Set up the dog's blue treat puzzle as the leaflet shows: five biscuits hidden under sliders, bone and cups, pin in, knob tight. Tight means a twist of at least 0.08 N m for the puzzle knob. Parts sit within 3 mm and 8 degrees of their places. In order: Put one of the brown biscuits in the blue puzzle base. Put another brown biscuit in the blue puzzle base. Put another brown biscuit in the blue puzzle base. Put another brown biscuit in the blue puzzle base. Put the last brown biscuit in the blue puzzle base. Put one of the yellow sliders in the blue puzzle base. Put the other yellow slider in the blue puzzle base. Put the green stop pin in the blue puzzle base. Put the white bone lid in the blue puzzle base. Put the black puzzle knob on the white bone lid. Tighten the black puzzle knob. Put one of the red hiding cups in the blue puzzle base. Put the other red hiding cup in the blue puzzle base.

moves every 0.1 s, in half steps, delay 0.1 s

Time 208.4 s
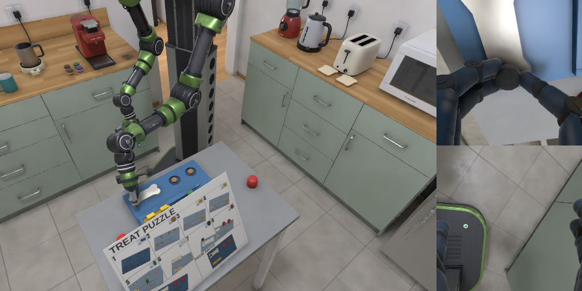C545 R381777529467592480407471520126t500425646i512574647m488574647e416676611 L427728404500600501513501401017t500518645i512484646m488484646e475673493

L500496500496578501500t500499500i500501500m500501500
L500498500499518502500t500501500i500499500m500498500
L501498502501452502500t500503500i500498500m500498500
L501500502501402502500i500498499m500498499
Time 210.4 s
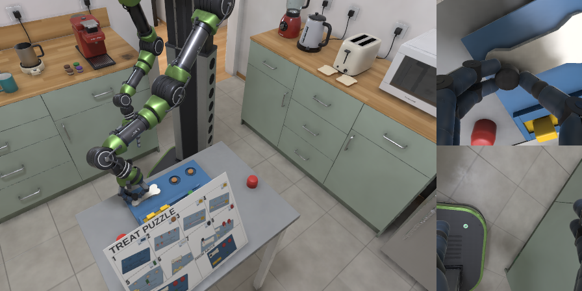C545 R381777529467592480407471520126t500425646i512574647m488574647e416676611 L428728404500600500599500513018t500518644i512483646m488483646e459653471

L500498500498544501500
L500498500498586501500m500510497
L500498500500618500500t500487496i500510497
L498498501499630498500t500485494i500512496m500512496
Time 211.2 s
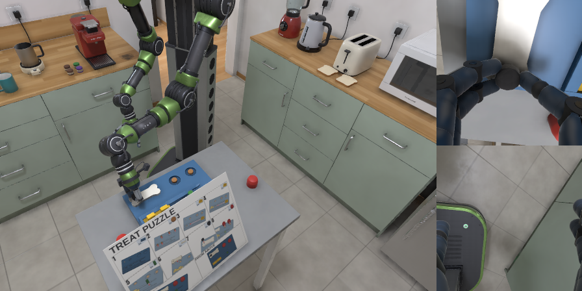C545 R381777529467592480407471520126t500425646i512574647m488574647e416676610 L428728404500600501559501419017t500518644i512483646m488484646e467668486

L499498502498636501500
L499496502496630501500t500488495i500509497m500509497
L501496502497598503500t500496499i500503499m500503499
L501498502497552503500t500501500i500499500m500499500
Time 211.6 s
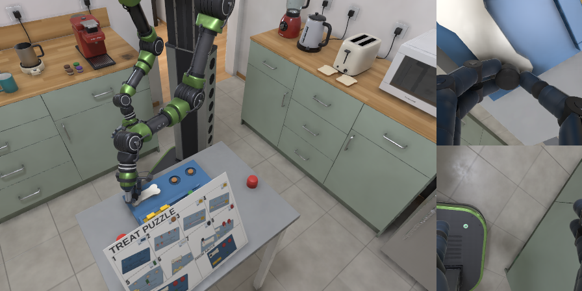C545 R381777529467592480407471520126t500425646i512574647m488574647e416676610 L427728404501600501485501401017t500518644i512483646m488484646e475674493

L501498502499484502500t500502500i500498500m500498500
L501498502500424500500t500503500i500498500m500498500
L501498502500386500500
L502498501500370500500
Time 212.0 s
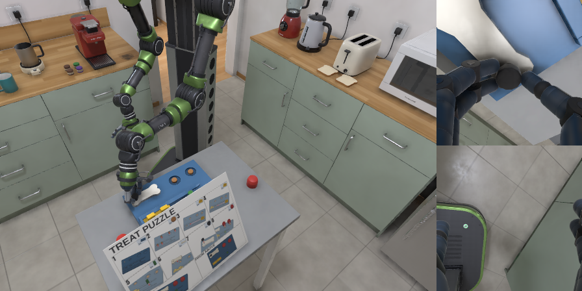C545 R381777530467592480407471521126t500425646i512574647m488574647e416676611 L427728404500600501496501400023t500521645i512481646m488481646e476674494

L502498499498366501500
L502498499499364498500
L502498501499364498500t500499500i500499500m500498500
L502496501499364498500i500498500
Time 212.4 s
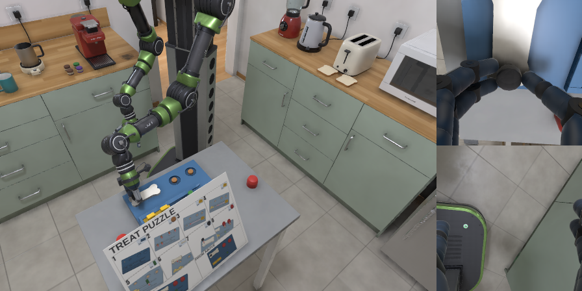C545 R381777529467592480407471520126t500425646i512574647m488574647e416676610 L427728404499600500567501426024t500522645i512480646m488481646e469669488

L503496503499364498500
L503496503501370498500t500498501i500503501m500504501
L505496503501402498500t500502501
L503496503501440498500i500504500
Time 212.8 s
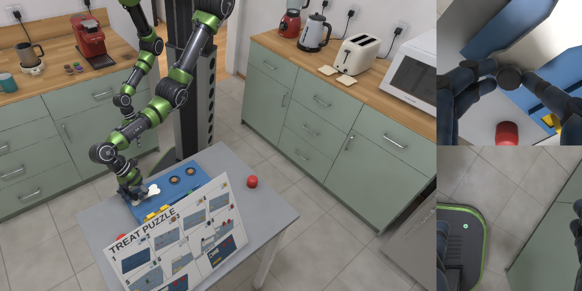C545 R381777529467592480407471520126t500425646i512574647m488574647e416676611 L428728404500600500600500501023t500521645i512481647m488482647e459655474

Lt500497499m500502499
L502496501500490500500t500489497i500507497m500507497
L502498501t500482494i500512496m500512495
Lt500484494i500512496m500513495
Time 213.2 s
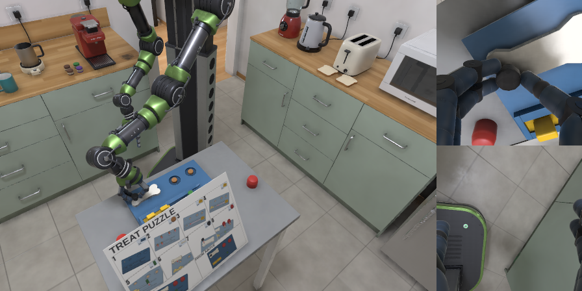C545 R381777529467592480407471520126t500425646i512574647m488574647e416676611 L428728405500600500599500512019t500519645i512483646m488483647e458653472

Lt500488496i500509497m500511496
Li500510497
L500496500501522502500
L500498500501558502500
L500498500500592500500
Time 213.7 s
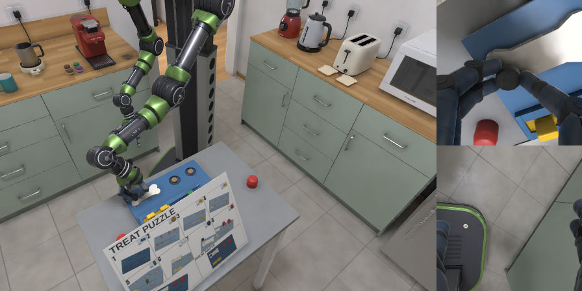C545 R381777529467592480407471520126t500425646i512574647m488574647e416676611 L428728405500600500600500507017t500518645i512484646m488483646e459653472

L500498500498610501500t500486495i500511496m500512496
L500498500498616499500t500485493i500512495m500513495
L500498500498618499500t500483493i500513495m500514495
L500498500498620499500
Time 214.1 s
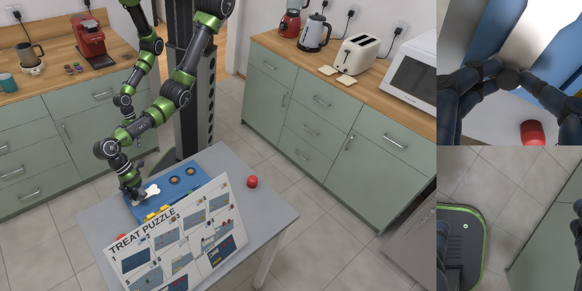C545 R381777529467592480407471520126t500425646i512574647m488574647e416676611 L428728404500600501585501447017t500518645i512484646m488484646e463663481

L500496500498620501500
L500496500498618501500t500483493
L500496500498618501500
L500496500498598501500m500514494
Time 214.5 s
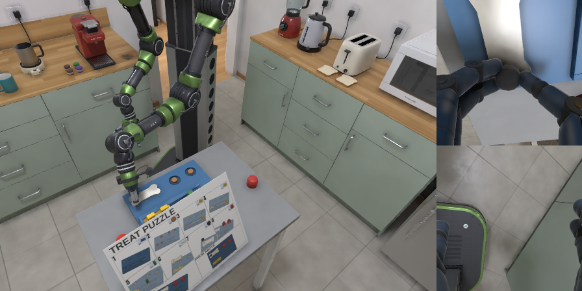C545 R381777529467592480407471520126t500425646i512574647m488574647e416676610 L427728404500600501523501403017t500518644i512484646m488484646e473672492

L500496500496562501500t500488496i500509497m500510497
Li500510496m500510496
L500496500498508501500t500486494i500512495m500512495
Lt500484494i500513495m500514495
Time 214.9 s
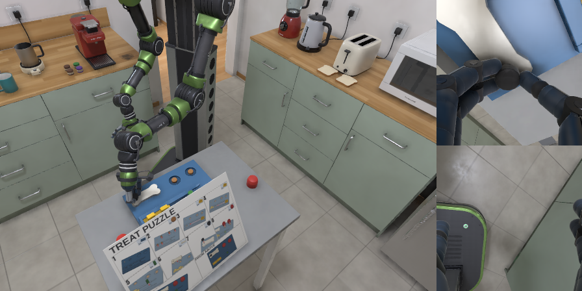C545 R381777529467592480407471520126t500425646i512574647m488574647e416676610 L427728404500600500497500400017t500518645i512483646m488484647e476674494

Lt500484493i500514494
L501496502500504500500m500514494
L501496502500526500500
L499496502500550500500t500488495i500510496m500511496
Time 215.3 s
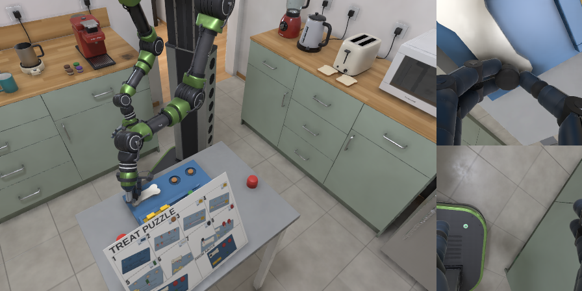C545 R381777529467592480407471520126t500425646i512574647m488574647e416676610 L427728404500600500495500400017t500518644i512484646m488484646e476674494

L499496502500552500500t500496499i500503499m500504499
L501496502498532501500t500501500i500499500m500499500
L502498501500480500500t500502500i500499500m500497500
L503498503500430500500t500503500i500498500m500496500
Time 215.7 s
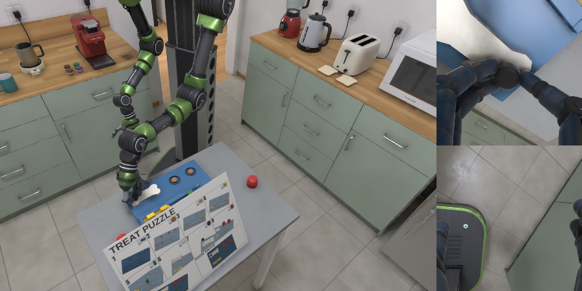C545 R381777529467592480407471520126t500425646i512574647m488574647e416676611 L427728404500600500472500404020t500519645i512481647m488483647e477675495

L502500501500394500500t500503500
L502500501500380500500i500498500m500498500
L502498499500376500500
L502498501499376498500i500498500m500498500
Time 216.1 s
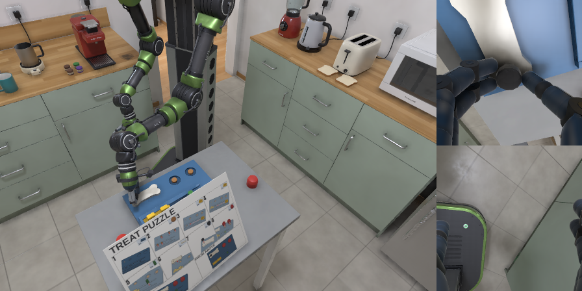C545 R381777529467592480407471520126t500425646i512574647m488574647e416676610 L427728404499600501529501404026t500522645i512479647m488480647e473673492

L502496501499376498500m500498500
L502496501499376498500
L502496501499376498500t500501501
L502498501499382498500t500497501i500505500m500505500
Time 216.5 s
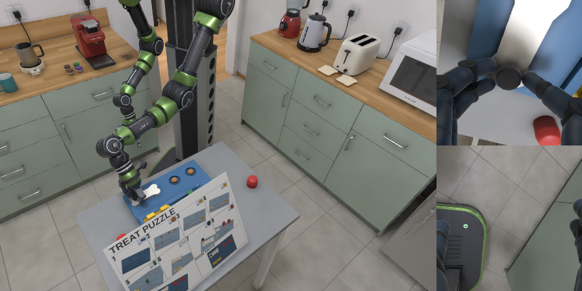C545 R381777529467592480407471520126t500425646i512574647m488574647e416676610 L427728404499600500590501456028t500523645i512478647m488478647e463663481

L503496503499410498500
L503496503501444498500t500495500i500505500m500505500
L503496503502474499500t500498499i500501499m500501499
Lt500491497i500506498m500505498
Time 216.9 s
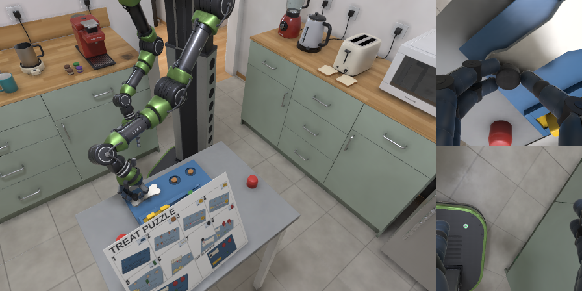C545 R381777529467592480407471520126t500425646i512574647m488574647e416676611 L428728404500600500600500496021t500520646i512482647m488482647e460656474

Lt500485493i500511495m500511495
L501498502t500483493i500514495m500514495
Lt500483493i500515495m500515495
hold
L501496502498520501500i500514495
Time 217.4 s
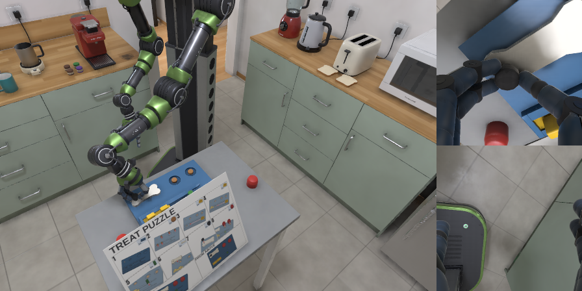C545 R381777529467592480407471520126t500425646i512574647m488574647e416676611 L428728404500600500600500497017t500517644i512483646m488483646e460656474

L500498500498558501500
L500498500500592500500
L500498500500612500500
L501498502499598498500
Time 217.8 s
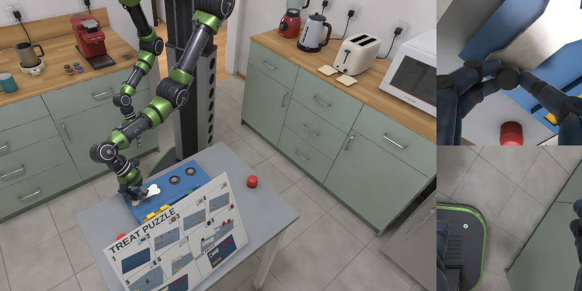C545 R381777529467592480407471520126t500425646i512574647m488574647e416676611 L428728404499600500596501472017t500518645i512483646m488485646e462660478

L501498504498564499500i500516494m500509496
L504498507m500506497
hold
Lt500485494m500504498
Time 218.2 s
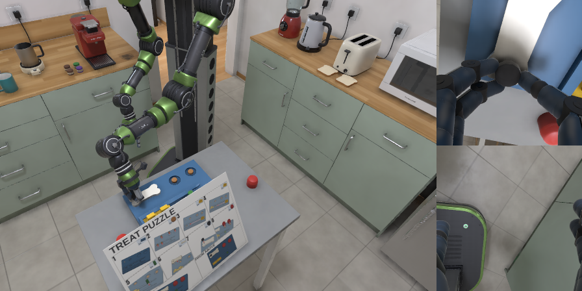C545 R381777529467592480407471520126t500425646i512574647m488574647e416676611 L427728403500600500575500434015t500517644i512481647m488489645e466666485

hold
Lt500489496i500513496m500503499
Lt500496499i500505499m500501500
Lt500501500i500499500m500499500
Lt500502500i500498500m500498500
Lt500503500i500497500m500497500
Lt500504500i500496500m500496500
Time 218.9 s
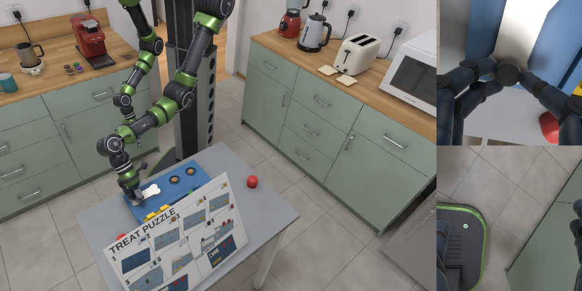C545 R381777529467592480407471520126t500425646i512574647m488574647e416675611 L427728404500600499575500433020t500519645i512479647m488487646e466667485

Lt500507500i500496499m500489500
Lt500505500m500487500
Li500499500m500487501
Lm500496500
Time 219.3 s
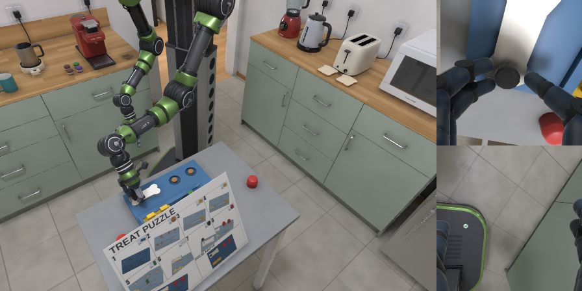C545 R381777530467592480407471520126t500425646i512574647m488574647e416676611 L428728404500600499574500433033t500525645i512475646m488476646e466667486

L500496500m500500501
L500480500
L500462500t500506501i500495500m500497501
L500450492496500501500t500514501i500487500m500488500
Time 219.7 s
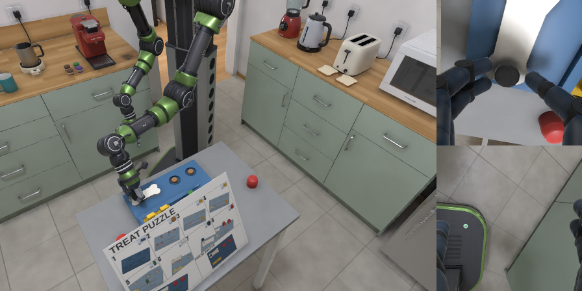C545 R381777529467592480407471520126t500425646i512574647m488574647e416676611 L428727404500600499574500433034t500526645i512475647m488474647e466667485

L500450479490500501500
L497452453478500504500
L495454431466500505500
L492454413460500507500
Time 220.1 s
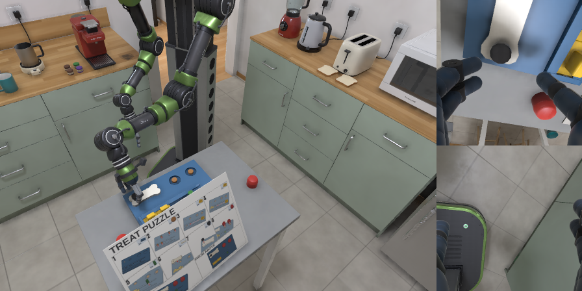C545 R381777530467592480407471520126t500425646i512574647m488574647e416676611 L427718397498599489575494434060t500539646i512462647m488462647e466666484

L492454407456500506500
L492454407456500506500
L493456408456500506500
L493456408456500506500
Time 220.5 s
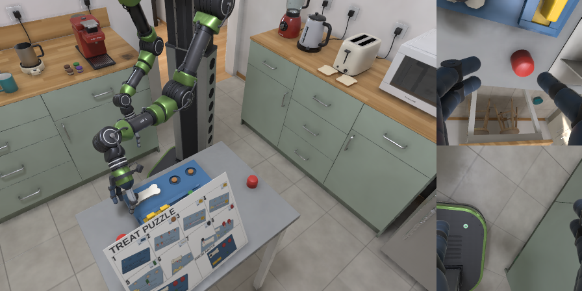C545 R381777529467592480407471520126t500425646i512574647m488574647e416676611 L425710380494594465575481437060t500539646i512462647m488462647e465664482

L493460415458500506500
L495466429464500506500
L496474447473494508500
L498484469487462527500
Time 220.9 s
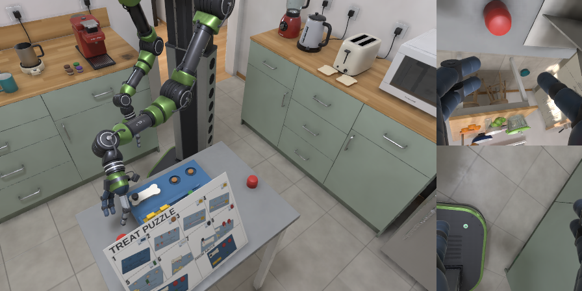C545 R381777529467592480407471520126t500425646i512574647m488574647e416676611 L424705368492585448576471442060t500539646i512462647m488462647e464662479

L500492485498426552500
L501494496507398571500
L502498501512388578500
L502496501514384579500
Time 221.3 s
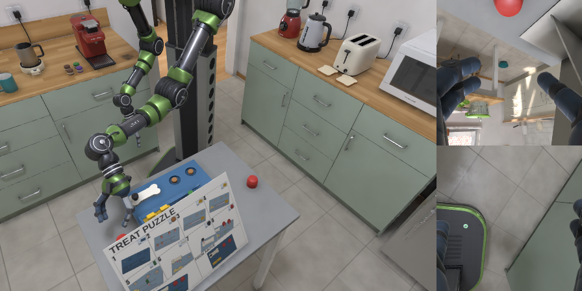C545 R381777529467592480407471520126t500425646i512574647m488574647e416676611 L423703365490582443598497479060t500539646i512462647m488462647e461655473

L503496503514384579500
L503496503514384579500
L503496503514384579500
L503496503515384581500
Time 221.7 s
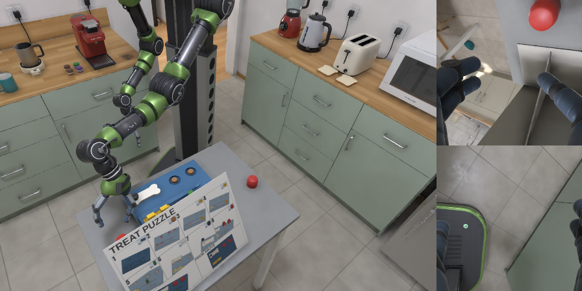C545 R381777529467592480407471520126t500425646i512574647m488574647e416676611 L423703365491581442574544551060t500539646i512462647m488462647e459644462

L502496501515384581500
L502498501513386582500
L502498501513386582500
L502498501513386584500
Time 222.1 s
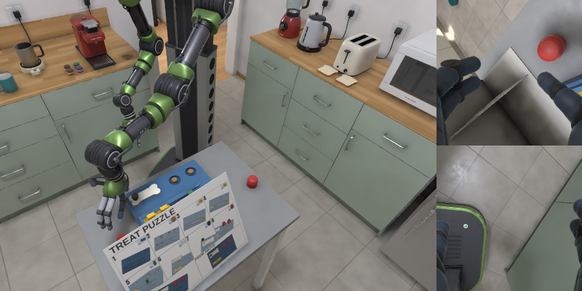C545 R381777529467592480407471520126t500425646i512574647m488574647e416676611 L423703365492582443511558581060t500539646i512462647m488462647e464644460

L501498504513386584500
L501498504511384584500
L502498501511384582500
L501498502511384582500
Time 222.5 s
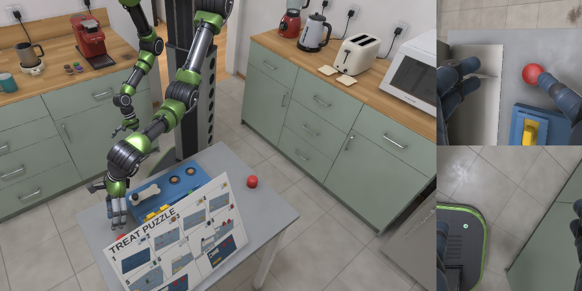C545 R381777529467592480407471520126t500425646i512574647m488574647e416676611 L423703365492582443435539565060t500539646i512462647m488462647e472652464

L501500502510390578500
L501518504499420554500
L500538506486452525500
L500562506473474499500
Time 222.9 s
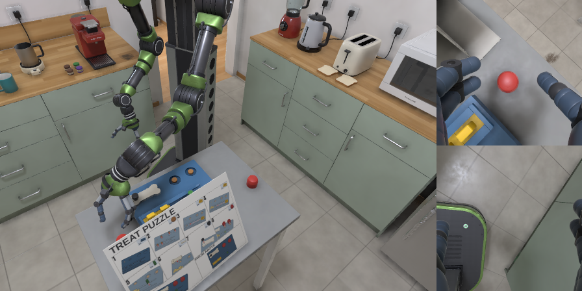C545 R381777529467592480407471520126t500425646i512574647m488574647e416676611 L424705365493581442401503517060t500539646i512462647m488462647e477662473

L497578505467482486500
L497588505466486483500
L497590505468488484500
L499582504478492488500
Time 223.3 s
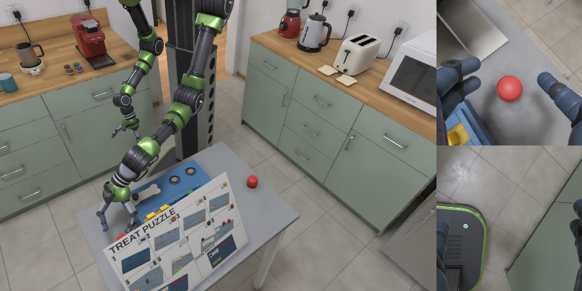C545 R381777529467592480407471520126t500425646i512574647m488574647e416676611 L423718365504571429401511504060t500539646i512462647m488462647e476667480

L501566504
L501538502493498496500
L501518504
hold
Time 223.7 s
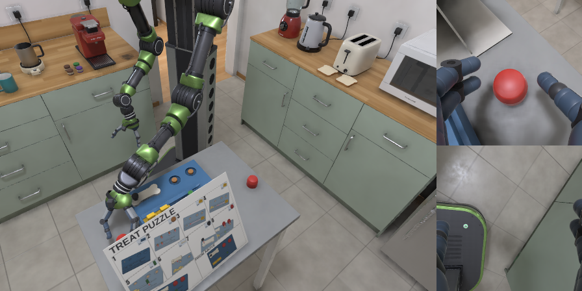C545 R381777529467592480407471520126t500425646i512574647m488574647e416676611 L423728365510564424401515500060t500539646i512462647m488462647e474667482

L503500503500500500500
hold
hold
L501510496
L502522491
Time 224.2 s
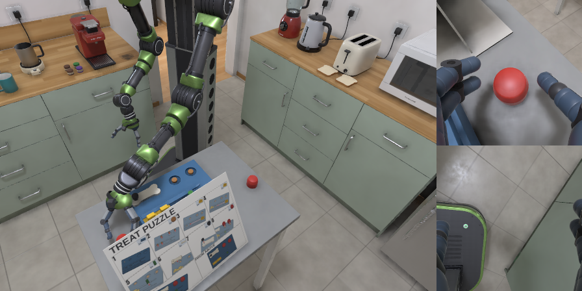C545 R381777529467592480407471520126t500425646i512574647m488574647e416676611 L424728365510564424401515500060t500539646i512462647m488462647e474667482

L502532493
L503534497
L502532499
L502528501t500496500i500504500m500504500
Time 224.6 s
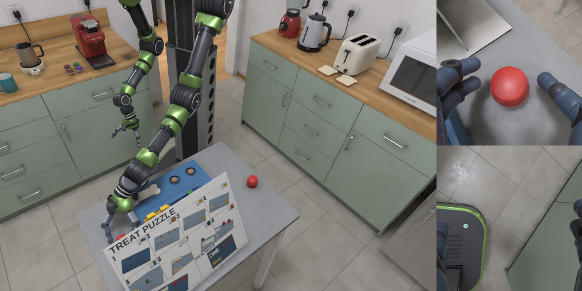C545 R381777529467592480407471520126t500425646i512574647m488574647e416676611 L424734364510564424401515500060t500539646i512462647m488462647e473664478

L501520502t500492500i500507500m500507500
Lt500496499i500504499m500503499
L501504502t500497500i500503500m500503500
Lt500495500i500505500m500505500
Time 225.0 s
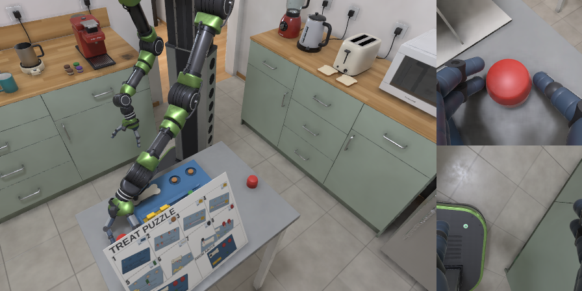C545 R381777529467592480407471520126t500425646i512574647m488574647e416676611 L424737364510564424401515500050t500534646i512467646m488466646e472663476

Lt500495500
Li500505500m500505500
Lt500497499i500502500m500502500
Lt500492498i500505499m500506499
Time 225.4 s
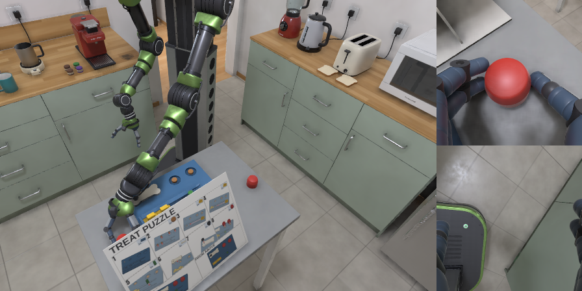C545 R381777529467592480407471520126t500425646i512574647m488574647e416676611 L424738364510564424401515500043t500531646i512471647m488469647e472663476

L501484504t500487496i500508498m500510498
L502462506
L509436516t500487497i500509498m500512497
L517416532t500489497
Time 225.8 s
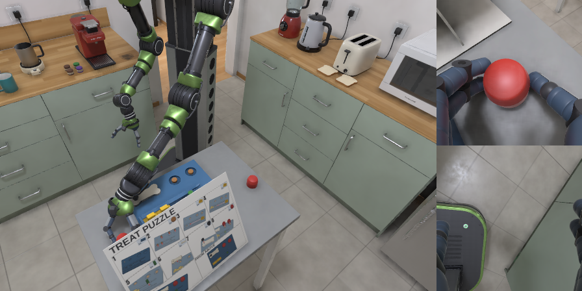C545 R381777529467592480407471520126t500425646i512574647m488574647e416676611 L424734364510564424401515500040t500528644i512473646m488469647e473666479

L532412553t500489498
L544420577i500508498
L556438596500498500500t500490498
L562456609i500507499m500511498
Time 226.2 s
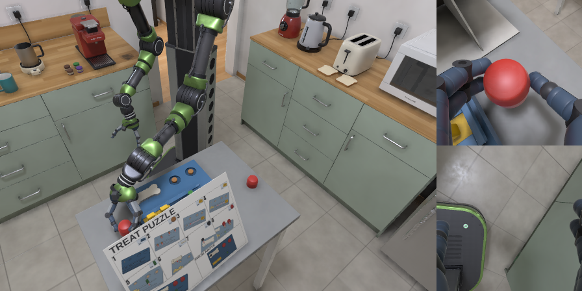C545 R381777529467592480407471520126t500425646i512574647m488574647e416676611 L428722371509564424401515501039t500528645i512473646m488470646e479673490

L563470613t500490498i500506499m500510498
L564478615
L564484617500498500500t500491498
L565490619m500509498
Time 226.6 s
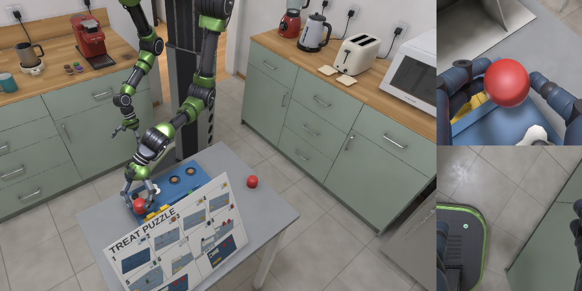C545 R381777529467592480407471520126t500425646i512574647m488574647e416676610 L438716389510564424401515500040t500528645i512473646m488470646e489681509

L565494619t500492498i500505498
L565500619499498498500
L564504617i500505499
L566508616t500491498
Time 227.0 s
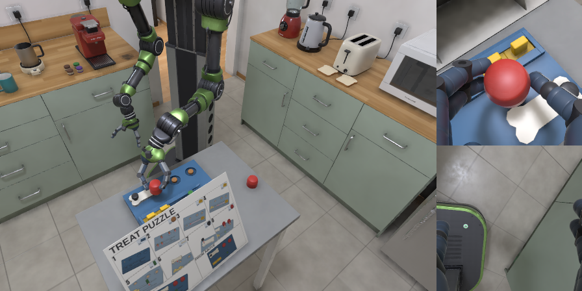C545 R381777529467592480407471520126t500425646i512574647m488574647e416676610 L449714409510564424401515499040t500529645i512473646m488470646e499684529

L559522606500498500500t500490498i500506499m500510498
L549540586
L534554561
L520558536
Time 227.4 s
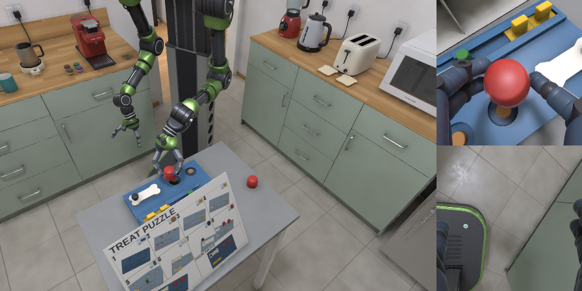C545 R381777530467592480407471521126t500425646i512574647m488574647e416676610 L460719428511564424401515498040t500528645i512473646m488470646e509681550

L509548516
L504528505
hold
hold
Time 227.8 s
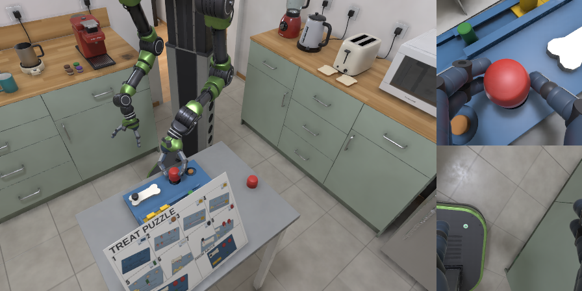C545 R381777530467592480407471520126t500425646i512574647m488574647e416676610 L462726431511564424401515498040t500528645i512473646m488470646e509680552

Lt500491498
hold
hold
Li500505499
L500500500
L500502500
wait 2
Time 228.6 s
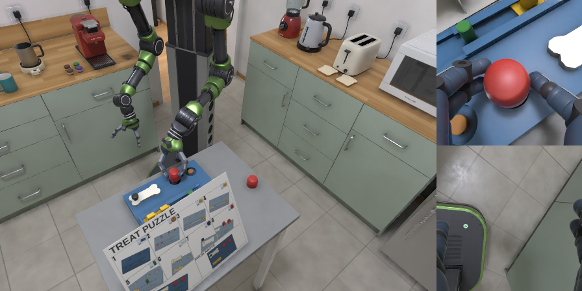C545 R381777530467592480407471520126t500425646i512574647m488574647e416676610 L462726431511564424401515498040t500528645i512473646m488470646e509680552

hold
L499504496513500503500
L498510492526500503500
L498512492530500504500
